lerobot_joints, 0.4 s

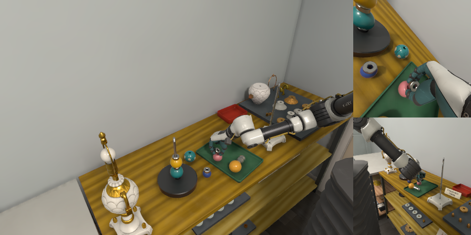R joints -17 43 94 11 -52 58, 355 -522 52, 0 2 -100, 75 -66 -1, 15, tips 15 32 123, 24 60 125, 7 64 125, -10 41 59, -21 40 54. Torso joints 443. Base. Camera 578 289 855, -4 -82 -58, -99 9 -6
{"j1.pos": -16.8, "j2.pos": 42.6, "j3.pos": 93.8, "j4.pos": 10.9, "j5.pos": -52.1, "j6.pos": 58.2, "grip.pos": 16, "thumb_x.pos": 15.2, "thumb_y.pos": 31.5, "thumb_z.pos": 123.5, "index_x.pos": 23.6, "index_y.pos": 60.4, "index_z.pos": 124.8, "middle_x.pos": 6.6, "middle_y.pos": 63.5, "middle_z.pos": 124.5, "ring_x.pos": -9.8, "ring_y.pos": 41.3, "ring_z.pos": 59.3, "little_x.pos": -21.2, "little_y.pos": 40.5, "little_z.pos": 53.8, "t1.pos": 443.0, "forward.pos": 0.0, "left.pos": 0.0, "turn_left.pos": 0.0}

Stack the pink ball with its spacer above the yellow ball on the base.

{"j1.pos": -17.8, "j2.pos": 44.6, "j3.pos": 94.9, "j4.pos": 12.3, "j5.pos": -52.3, "j6.pos": 59.3, "grip.pos": 11, "thumb_x.pos": 15.4, "thumb_y.pos": 34.4, "thumb_z.pos": 122.8, "index_x.pos": 23.4, "index_y.pos": 59.1, "index_z.pos": 124.4, "middle_x.pos": 6.6, "middle_y.pos": 60.9, "middle_z.pos": 124.0, "ring_x.pos": -9.8, "ring_y.pos": 41.8, "ring_z.pos": 58.8, "little_x.pos": -20.8, "little_y.pos": 40.6, "little_z.pos": 54.0, "t1.pos": 442.9, "forward.pos": 0.1, "left.pos": 0.0, "turn_left.pos": 0.0}
